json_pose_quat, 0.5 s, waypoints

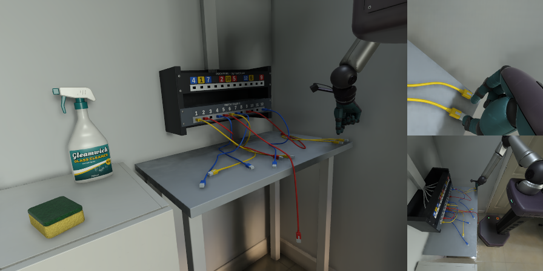R 367 -332 835, 7 3 -100, 15 -99 -2, 11, tips 15 29 125, 15 65 125, 6 44 74, -10 40 66, -21 39 59. Base. Camera -43 588 1031, 82 -53 -20, -56 -83 -8
{"arm": {"position": [0.367, -0.332, 0.835], "rotation": [0.011, -0.996, -0.076, -0.038], "gripper": 0.011, "thumb": [0.015, 0.029, 0.125], "index": [0.015, 0.065, 0.125], "middle": [0.006, 0.044, 0.074], "ring": [-0.010, 0.040, 0.066], "little": [-0.021, 0.039, 0.059]}, "base": [0.000, 0.000, 0.000]}

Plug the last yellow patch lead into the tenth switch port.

{"arm": {"position": [0.378, -0.327, 0.795], "rotation": [0.012, -0.994, -0.100, -0.042], "thumb": [0.016, 0.029, 0.125], "index": [0.015, 0.066, 0.125]}}
